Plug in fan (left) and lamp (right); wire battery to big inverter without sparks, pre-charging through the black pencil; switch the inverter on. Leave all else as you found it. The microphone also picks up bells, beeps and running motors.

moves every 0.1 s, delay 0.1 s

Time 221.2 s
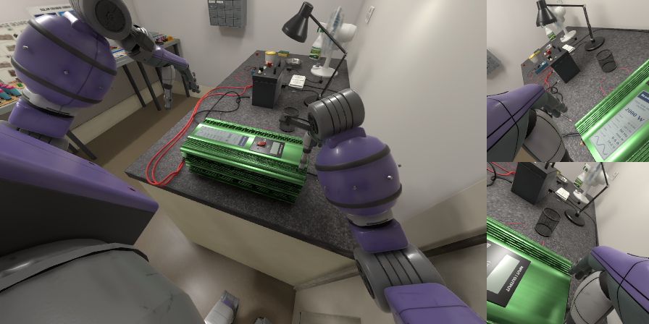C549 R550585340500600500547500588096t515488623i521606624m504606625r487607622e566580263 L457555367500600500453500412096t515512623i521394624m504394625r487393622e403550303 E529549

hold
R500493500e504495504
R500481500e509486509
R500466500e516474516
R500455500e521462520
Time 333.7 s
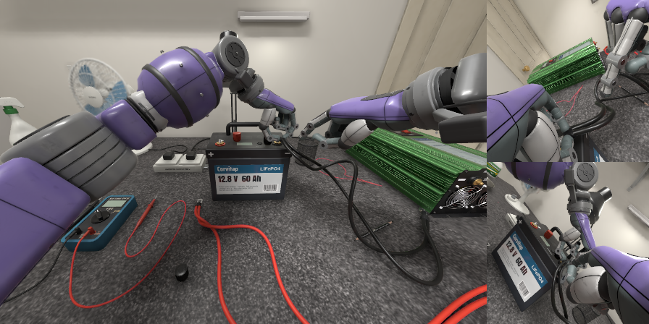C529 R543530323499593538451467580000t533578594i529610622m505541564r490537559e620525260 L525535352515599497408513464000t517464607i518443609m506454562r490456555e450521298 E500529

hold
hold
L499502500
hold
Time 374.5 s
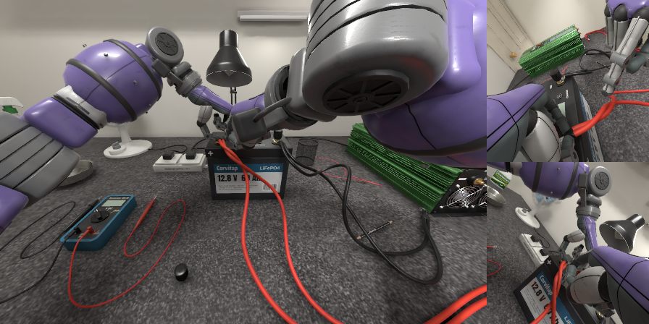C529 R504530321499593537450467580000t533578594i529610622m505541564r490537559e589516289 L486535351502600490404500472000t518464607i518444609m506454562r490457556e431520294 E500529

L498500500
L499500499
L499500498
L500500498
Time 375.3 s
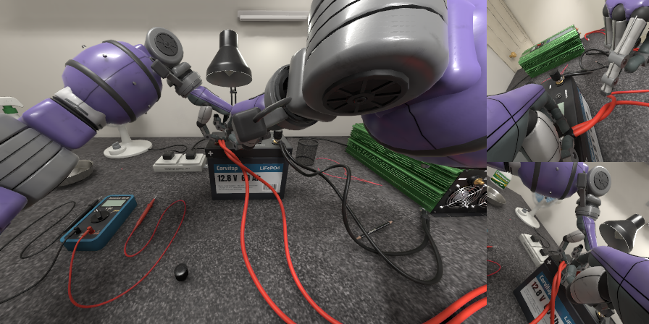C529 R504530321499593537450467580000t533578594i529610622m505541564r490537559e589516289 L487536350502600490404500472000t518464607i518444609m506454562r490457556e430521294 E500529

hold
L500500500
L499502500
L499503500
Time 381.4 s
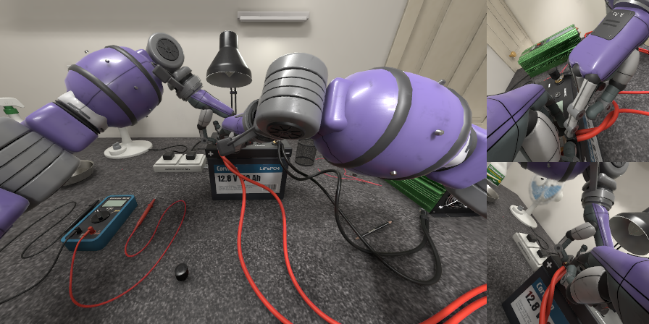C529 R497539337497592540451464579000t533578594i529611621m505541564r490537559e584524294 L486537350503599490404500472013t517473606i517433608m506457574r490460566e430522294 E500529

L500495503
L499484506501500500500
L500477508504497500500
Ri498490504 L502476508509491500500e494484496
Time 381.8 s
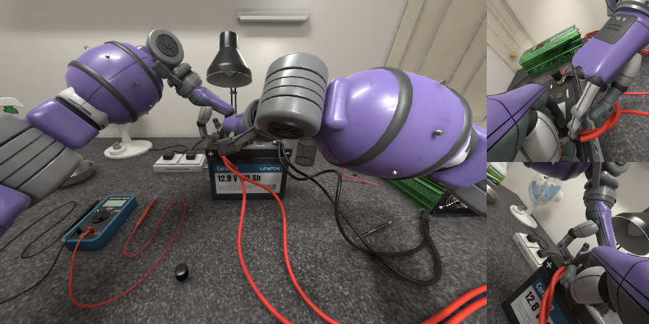C529 R497539337497592540451464579000t533578594i529611621m505541564r490537559e584524294 L486535351503600491404500472013t517473606i517433608m506457574r490460566e432520294 E500529

L503480507511488501500
Ri498489504 L503483506512487501500
L503487505511489501500
R501507502i499490503 L503490504508492501500
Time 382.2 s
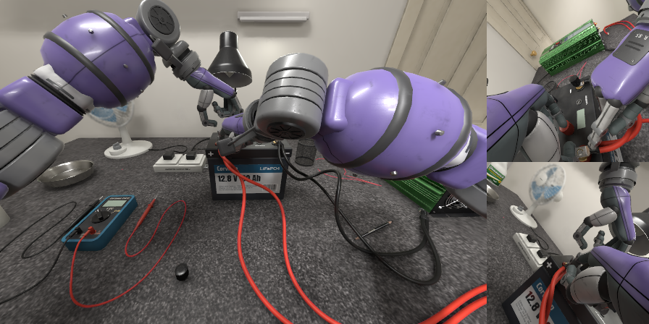C529 R497539337497592540450464579000t533578594i529611621m505541564r490537559e584524294 L487526355502600505409504458013t517473606i517433608m506457574r490460566e428515292 E500529

L502494503505495500500
hold
Ri499489503 L500500501
hold
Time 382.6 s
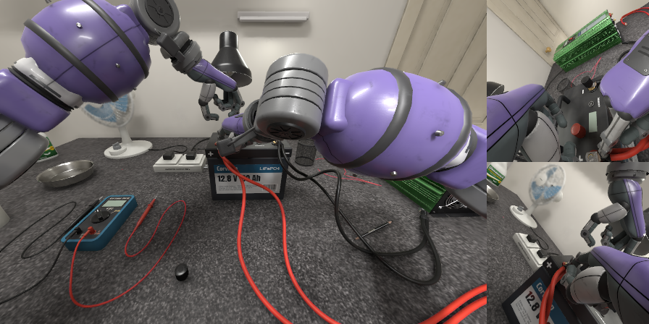C529 R497539337497592540451464579000t533578594i529611621m505541564r490537559e584524294 L488522356500599514413507451013t517473606i517433608m506457574r490460566e426514291 E500529

Ri499488503
hold
hold
Ri498488504 L500501502
hold
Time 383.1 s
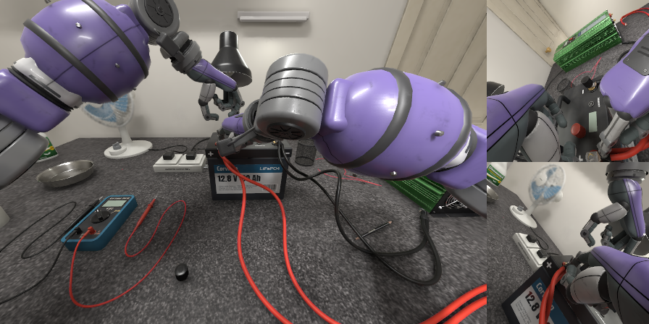C529 R497539337497592540451464579000t533578594i529611621m505541564r490537559e584524294 L488522356500599514413507451013t517473606i517433608m506457574r490460566e426514291 E500529

L500501502
hold
Ri499487504
L500501501
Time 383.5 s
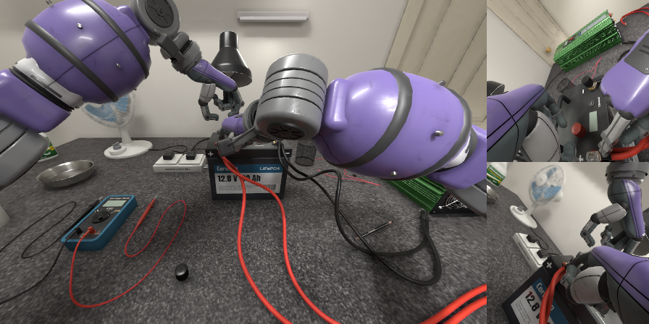C529 R497539337496592540451464579000t533578594i529611621m505541564r490537559e584524294 L488522356500599514413507451013t517473606i517433608m506457574r490460566e426514291 E500529

Lt500502504i500497505m500500504
Lt500512514i500485515m499496522
R501507502 Lt499527518i502471516m498473543
Lt500532512i505468509m500448544
Ri498487504 Lt499525503i505482502m501445526
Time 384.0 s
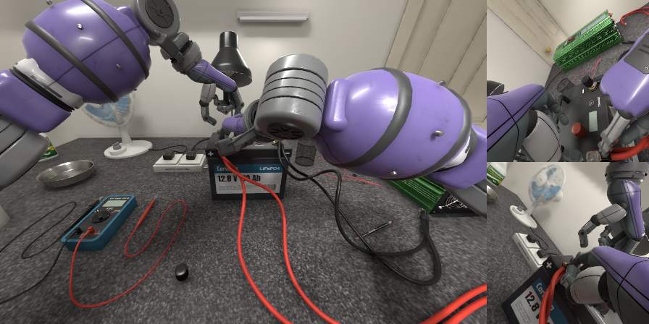C529 R497539337496592540451464579000t533578594i529610621m505541564r490537559e584524294 L488523356500599514413507451037t518486621i517416624m505451600r490460566e426514291 E500529

Lt498513499i505491499m502463507
Lt498506498m501484499
hold
L500501501500499500500t500494501i500503501m500502500
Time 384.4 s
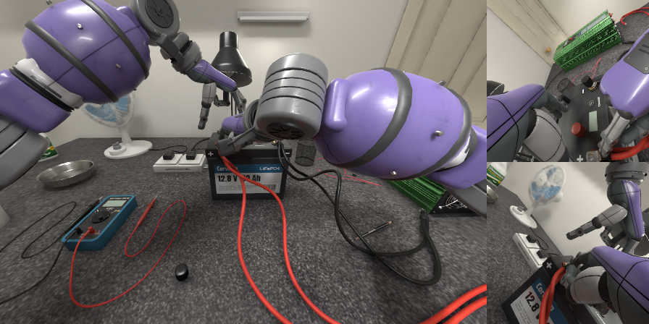C529 R497539338496592540451464579000t533578594i529610621m505541564r490537559e584524294 L488523356500599514413507451096t515512623i524395625m506395625r490460566e426514291 E500529

L502501502499498500500t500488502i500508501m500509501
Ri499487504 L503502503498497500500t500486501i500512500m500513500
L504503504498496500500m500511500
L504503504499496500500i500504498m500511500
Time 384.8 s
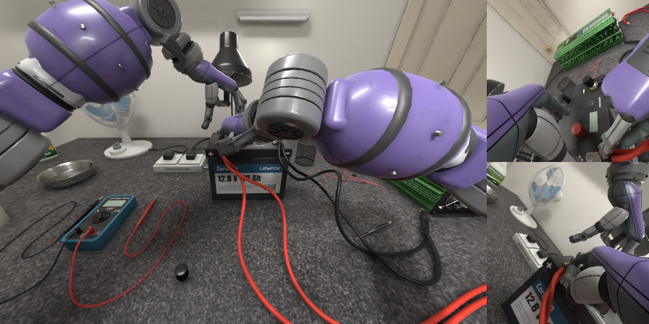C529 R497539338496592540451464579000t533578594i529610621m505541564r490537559e584524294 L488523357500599513414506449083t515502624i523405627m506403626r490460566e427514291 E500529

L504503504499497500500i500506499m500512500
L503503503498497500500t500498498i500511500m500512500
L503503503499496500500t500492500i500512500m500512500
L504503503500496500500t500488500i500512500m500511500
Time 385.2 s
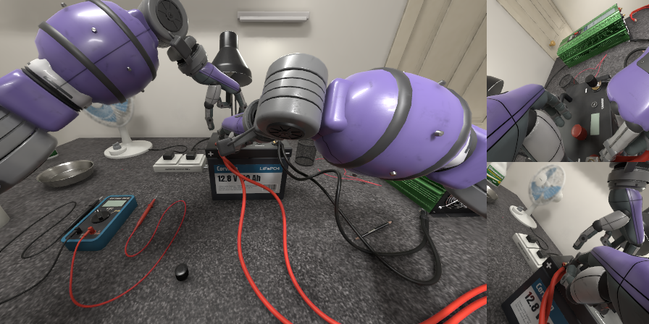C529 R497539338496592540451464579000t533578594i529610621m505541564r490537559e584524294 L490524358499599510417505444065t515496624i523414625m506418626r490460566e428513292 E500529

L504503503500496500500t500488500i500511500m500505500
L504503503499496500500t500489500i500505500m500504500
L504503504498497500500t500501500i500501500
L504503504498497499500t500493499i500504499m500506498r500500499
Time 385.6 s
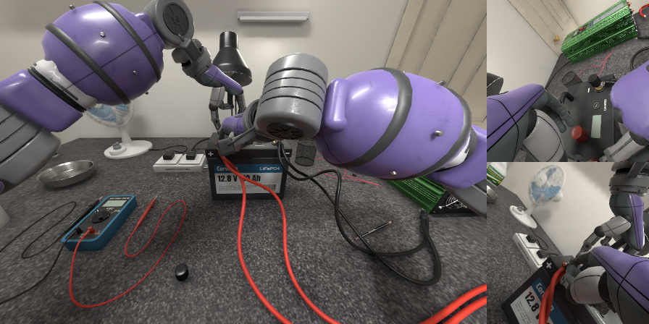C529 R497539338496592540451464579000t533578594i529610621m505541564r490537559e584524294 L491525358499600510421505439039t515482624i523428625m506428626r490460566e429513292 E500529

L503503504498496499500t500499500i500502500m500501500r500500501
L503503504498496500500t500495500m500499500r500500501
L504502504497496500500t500489498i500505499m500503499r500500499
Ri498487503 L504503503497496500500t500498500i500499500m500499500r500499500
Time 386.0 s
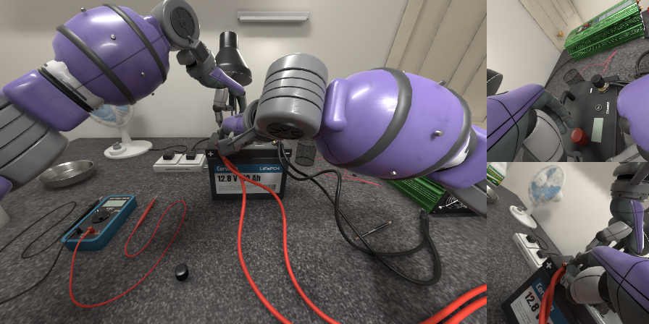C529 R497539338496592540451464579000t533578594i529610622m505541564r490537559e584524294 L493526360499600506424503435033t515478624i524430625m506430625r490460566e433513293 E500529

L503503503497496500500i500498500r500500501
L504503503498497500500i500497501r500500501
L504503504498497500500
L504503504498496500500
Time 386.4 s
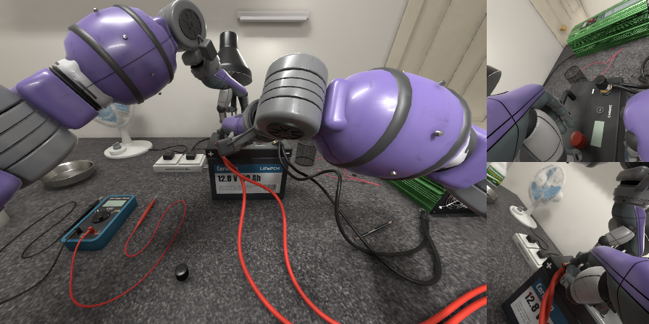C529 R497539338496592540451464579000t533578594i528610621m505541564r490537559e584524294 L494527360499600503428501431032t515476624i524429625m506430625r490460566e435512293 E500529

L504503504498496500500
L504504503499497500500
L502509502499498500500
L500514501t500498500i500503500m500502500
